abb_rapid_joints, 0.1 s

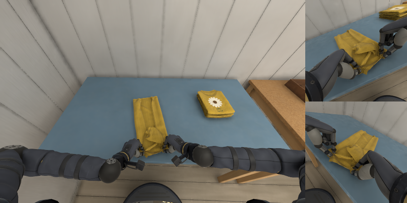R joints 42 54 -93 130 0 -45 88, 344 -63 17, -4 37 -93, 93 36 10, 0, tips 16 37 125, 16 52 126, 6 45 63, -10 41 57, -22 42 51. L joints 42 46 -101 134 -14 -69 110, 333 53 17, 8 -37 -93, -99 5 -11, 0, tips 17 -38 125, 16 -52 126, 6 -44 64, -10 -41 57, -21 -41 52. Torso joints 717. Base. Head 0 48. Camera 128 0 627, 67 0 -74, 0 -100 0
T_ROB_R: MoveAbsJ [41.7,54.1,-93.1,130.2,0.3,-45.4,87.8], vmax, fine, tool0;
T_ROB_R: g_MoveTo 0.0;
T_ROB_R: Set_thumb [15.9,37.4,125.4];
T_ROB_R: Set_index [16.4,52.4,125.9];
T_ROB_R: Set_middle [6.4,44.7,62.9];
T_ROB_R: Set_ring [-9.8,41.1,56.8];
T_ROB_R: Set_little [-21.7,41.6,51.3];
T_ROB_L: MoveAbsJ [42.0,46.3,-101.4,133.6,-13.7,-69.4,110.0], vmax, fine, tool0;
T_ROB_L: g_MoveTo 0.0;
T_ROB_L: Set_thumb [17.4,-37.6,124.6];
T_ROB_L: Set_index [16.5,-51.9,125.7];
T_ROB_L: Set_middle [6.3,-44.2,63.5];
T_ROB_L: Set_ring [-10.1,-40.9,57.3];
T_ROB_L: Set_little [-21.5,-41.1,51.7];
Set_torso [717.5];
Set_base [0.0,0.0,0.0];
Set_head [0.0,48.0];

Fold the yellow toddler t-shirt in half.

T_ROB_R: MoveAbsJ [42.2,54.2,-92.6,131.5,1.2,-46.7,87.7], vmax, fine, tool0;
T_ROB_R: Set_thumb [18.1,66.7,112.4];
T_ROB_R: Set_index [22.1,25.0,112.2];
T_ROB_R: Set_middle [6.4,44.4,62.7];
T_ROB_R: Set_ring [-9.7,41.8,56.1];
T_ROB_R: Set_little [-21.2,41.0,51.3];
T_ROB_L: MoveAbsJ [42.9,46.6,-100.7,135.0,-11.7,-70.5,108.9], vmax, fine, tool0;
T_ROB_L: g_MoveTo 0.5;
T_ROB_L: Set_thumb [18.3,-64.4,112.8];
T_ROB_L: Set_index [22.3,-25.0,112.0];
T_ROB_L: Set_middle [6.3,-44.4,63.3];
T_ROB_L: Set_ring [-10.1,-41.9,56.3];
T_ROB_L: Set_little [-21.4,-41.8,51.0];
Set_head [0.0,47.9];
